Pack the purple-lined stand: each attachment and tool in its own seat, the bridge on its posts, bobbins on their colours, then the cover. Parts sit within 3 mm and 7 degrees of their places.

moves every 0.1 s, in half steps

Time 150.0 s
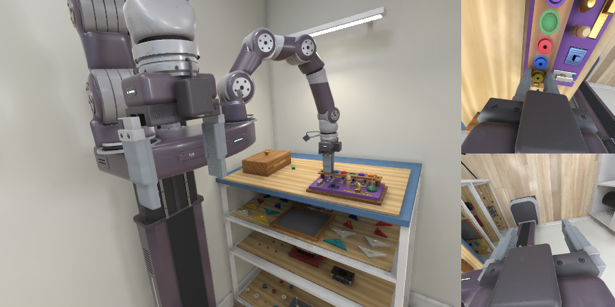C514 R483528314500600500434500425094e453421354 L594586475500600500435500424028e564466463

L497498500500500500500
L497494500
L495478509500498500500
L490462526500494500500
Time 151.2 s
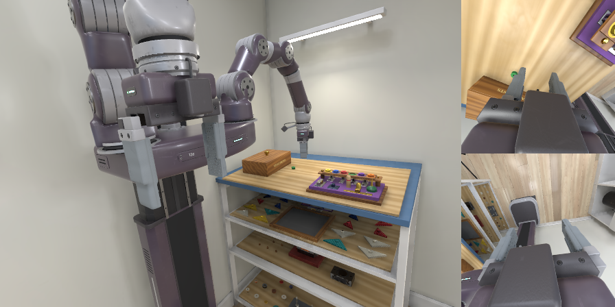C514 R483527314500600500434500425094e453421354 L580579517500600500464500407050e551465488

L465532602503476500500
L472542583501482501500
L482546552501488501500
L491542524503492500500
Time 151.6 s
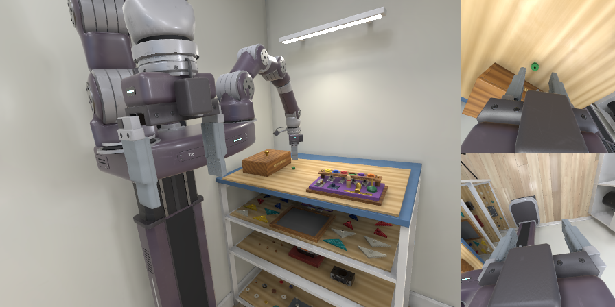C514 R483527315500600500434500425094e453421354 L574586534500600499477499403050e547476498

L496526507
L499510501
hold
hold
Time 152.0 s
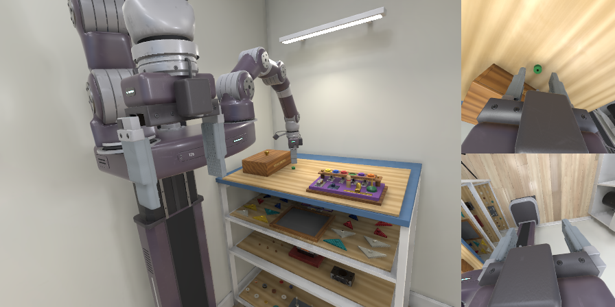C514 R483527314500600500434500425094e453421354 L573591535500600500479500402050e547480499

hold
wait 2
L500498497
hold
hold
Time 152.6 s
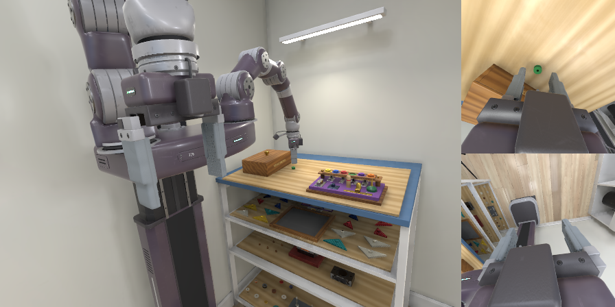C514 R483527314500600500434500425094e453421354 L573591535500600501479501402050e547480499

hold
L499518499500500500486
L497536500
L497542500
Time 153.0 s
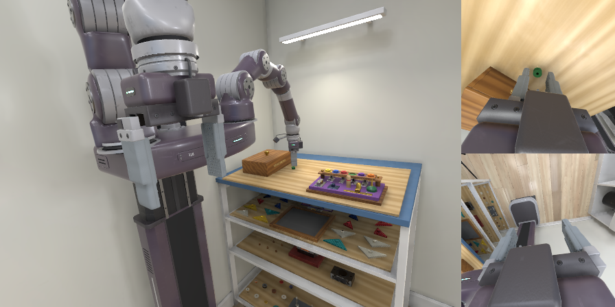C514 R483527314500600500434500425094e453421354 L573596536500600500479500402036e548483500

L497534500
L497520497
L499506499
hold
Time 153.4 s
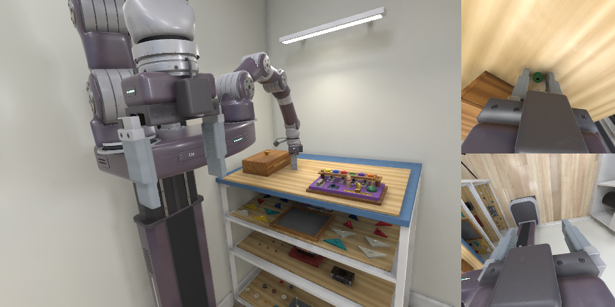C514 R483527314500600500434500425094e453421354 L573600536500600500479500402036e548488500

L499498499500500500478
hold
hold
hold
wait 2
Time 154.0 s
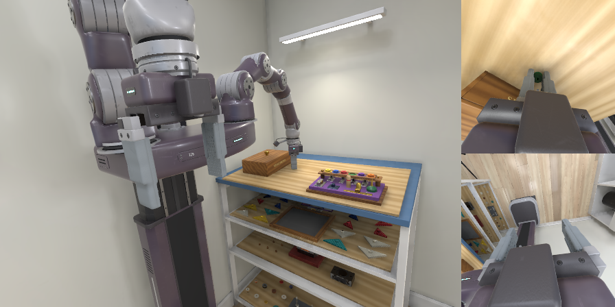C514 R483527314500600500434500425094e453421354 L573600536500600500479500402019e548488500

L501474493500502500500
L505450486500504500500
L517430461500508500500
L529426434500514500500
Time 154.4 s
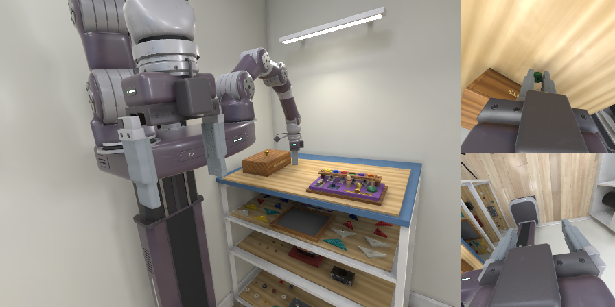C514 R483527315500600500434500425094e453421354 L575592532500600501476501403019e548479497

L541434412499518499500
L548448399497518500500
L552462392497520500500
L552474389499522501500
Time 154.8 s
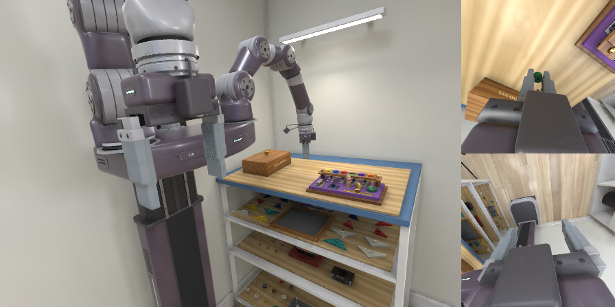C514 R483528314500600500434500425094e453421354 L585581513500600501464501407019e554466485

L553484388499522501500
L553492385499522499500
L553496385499522499500
L554496384499522499500
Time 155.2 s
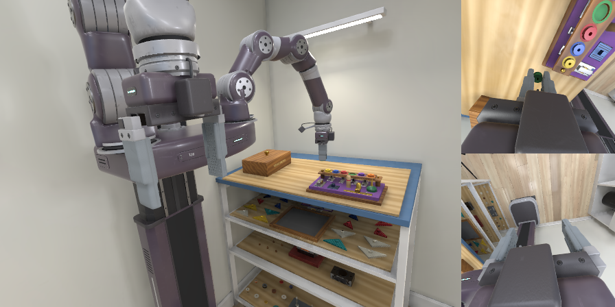C514 R483527314500600500434500425094e453421354 L596579490500600501449501414019e561463471

L554496386499520499500
L553498391499518499500
L546502401497516500500
L537508417497512500500
